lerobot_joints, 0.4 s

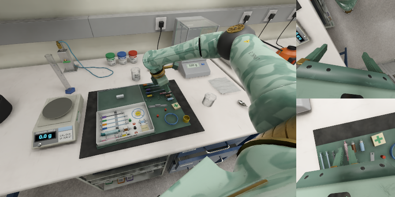R joints 104 45 -119 84 114 -103 -1, 517 -398 49, -12 -40 -91, -95 30 0, 15. L joints 147 86 -120 128 -122 128 -148, 341 382 237, 0 -1 -100, -57 82 0, 110. Torso joints 299. Base. Camera 149 -43 508, 57 -37 -73, -54 -84 0
{"right_j1.pos": 103.6, "right_j2.pos": 45.1, "right_j3.pos": -119.2, "right_j4.pos": 83.5, "right_j5.pos": 114.2, "right_j6.pos": -103.1, "right_j7.pos": -0.5, "right_grip.pos": 14, "left_j1.pos": 147.3, "left_j2.pos": 86.1, "left_j3.pos": -120.1, "left_j4.pos": 128.0, "left_j5.pos": -121.8, "left_j6.pos": 128.3, "left_j7.pos": -148.4, "left_grip.pos": 100, "t1.pos": 298.6, "forward.pos": 0.0, "left.pos": 0.0, "turn_left.pos": 0.0}

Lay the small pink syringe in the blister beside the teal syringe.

{"right_j1.pos": 101.7, "right_j2.pos": 45.0, "right_j3.pos": -118.8, "right_j4.pos": 83.1, "right_j5.pos": 112.2, "right_j6.pos": -101.0, "right_j7.pos": -1.3, "right_grip.pos": 14, "left_j1.pos": 147.3, "left_j2.pos": 86.1, "left_j3.pos": -120.1, "left_j4.pos": 128.0, "left_j5.pos": -121.8, "left_j6.pos": 128.3, "left_j7.pos": -148.4, "left_grip.pos": 100, "t1.pos": 298.6, "forward.pos": -0.1, "left.pos": 0.3, "turn_left.pos": 0.0}
